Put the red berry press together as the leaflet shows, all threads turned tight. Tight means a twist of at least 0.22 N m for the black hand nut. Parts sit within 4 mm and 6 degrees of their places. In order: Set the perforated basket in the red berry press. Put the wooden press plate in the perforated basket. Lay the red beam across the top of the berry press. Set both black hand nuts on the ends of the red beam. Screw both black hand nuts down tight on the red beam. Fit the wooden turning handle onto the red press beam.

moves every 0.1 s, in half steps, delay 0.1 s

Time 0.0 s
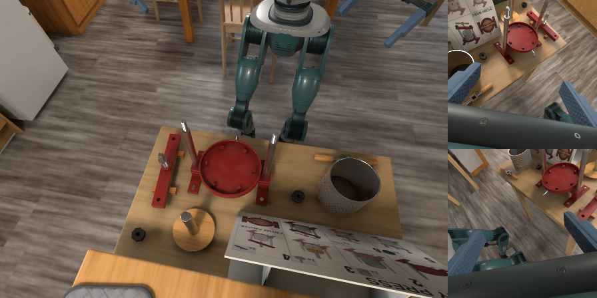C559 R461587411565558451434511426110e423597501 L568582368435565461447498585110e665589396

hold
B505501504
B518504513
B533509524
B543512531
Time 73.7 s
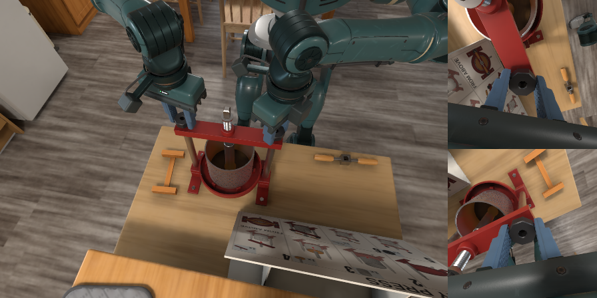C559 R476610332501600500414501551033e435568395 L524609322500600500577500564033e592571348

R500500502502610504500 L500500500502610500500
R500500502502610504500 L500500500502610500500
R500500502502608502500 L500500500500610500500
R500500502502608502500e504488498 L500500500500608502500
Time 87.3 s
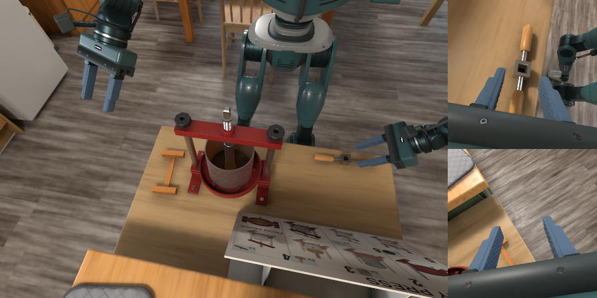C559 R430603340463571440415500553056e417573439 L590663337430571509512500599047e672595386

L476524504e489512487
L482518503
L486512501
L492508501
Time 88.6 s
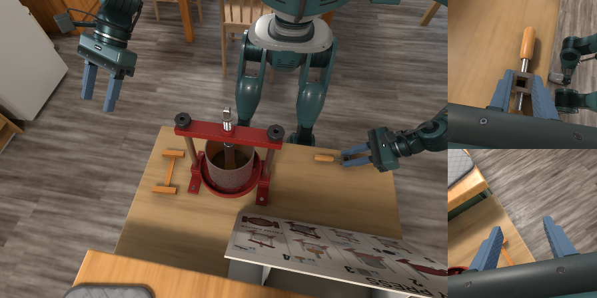C559 R430603340463571440415500553056e417573439 L583670338430571508511500599026e669598382

L500494500
L500484500
L488466501
L468448502
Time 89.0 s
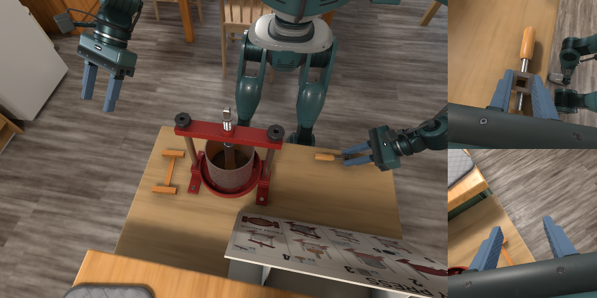C559 R430603340463571440415500553056e417573439 L583667338430571508511500599025e669597382

L452434503500502500500
L440426502
L436422500500502502500
L436418500
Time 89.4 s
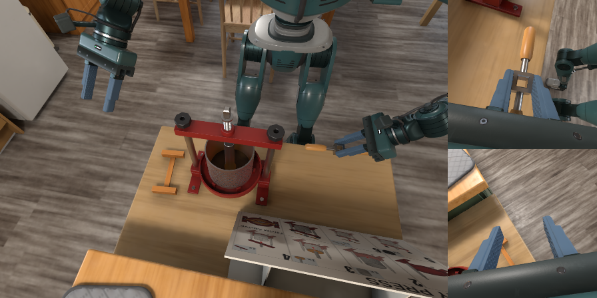C559 R430603340463571440415500553056e417573439 L572653339430571508512500599025e668594379

L436416500500502500500e473476462
L436418498500502500500e467476458
L436418496e461476457
L438418496500502502500e461472459
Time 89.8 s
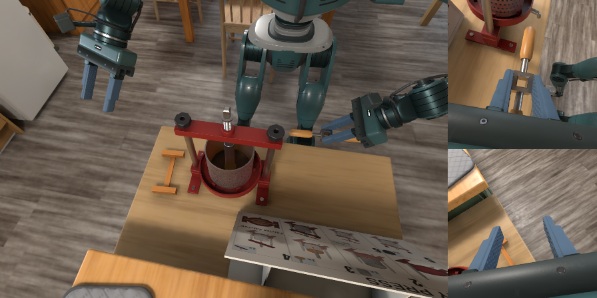C559 R430603340462571440415500553056e417573439 L557634338430571509513500599025e662590371

L439418494500504502500e457474459
L439418492e453468459
L439416490498502500500e447464460
L439416490498502500500
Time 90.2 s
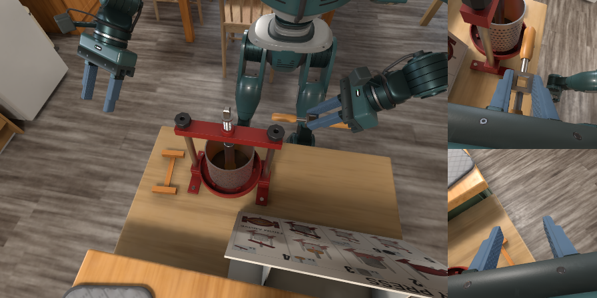C559 R430603340462571440415500553056e417573439 L543616337430570511515500599025e653583361

L437418490
L435420486500502500500
L431424485
L429428483500502502500
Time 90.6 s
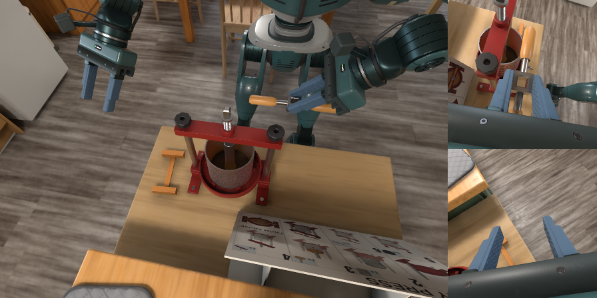C559 R430603340462571440415500553056e417573439 L529598334430571512517500599025e639575353

L422438479
L414450476
L412472476498502500500
L418496478
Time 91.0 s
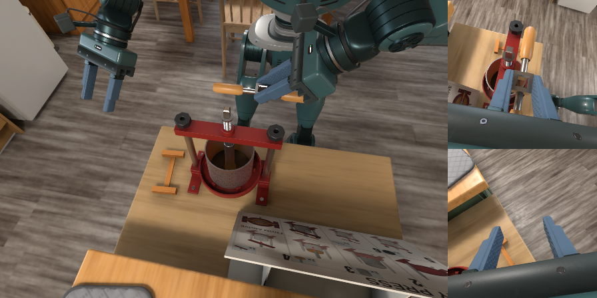C559 R430603340462571440415500553056e417573439 L511585330430570513518500598025e620568348

L436508480
L461510487
L481508493
L494504496
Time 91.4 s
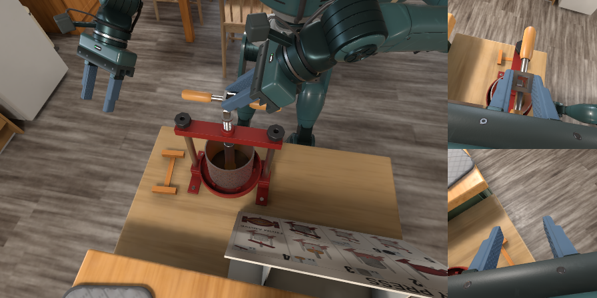C559 R430603340463571440415500553056e417573439 L499586327430571513519500598025e605567347

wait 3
L500500500
hold
hold
L496508502
